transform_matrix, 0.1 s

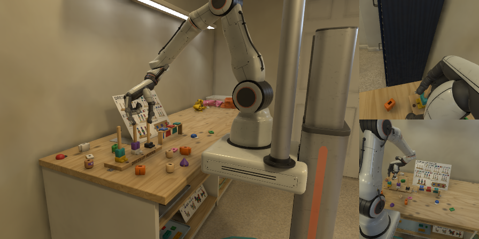R 501 95 198, -33 24 -91, 59 81 0, 29, tips 21 31 176, 21 102 178, 9 62 105, -14 57 93, -31 55 84. Base. Camera -113 870 415, 47 -86 -21, -88 -48 0
matrix: -0.737 0.589 -0.330 0.501 0.539 0.808 0.238 0.095 0.407 -0.002 -0.914 0.198; gripper: 0.029; thumb: 0.021 0.031 0.176; index: 0.021 0.102 0.178; middle: 0.009 0.062 0.105; ring: -0.014 0.057 0.093; little: -0.031 0.055 0.084
base: 0.000 0.000 0.000

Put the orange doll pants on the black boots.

matrix: -0.598 0.750 -0.281 0.464 0.684 0.661 0.308 0.122 0.417 -0.008 -0.909 0.160; index: 0.021 0.101 0.178; middle: 0.009 0.061 0.105; ring: -0.015 0.057 0.093; little: -0.030 0.056 0.084
base: 0.000 0.000 -0.001
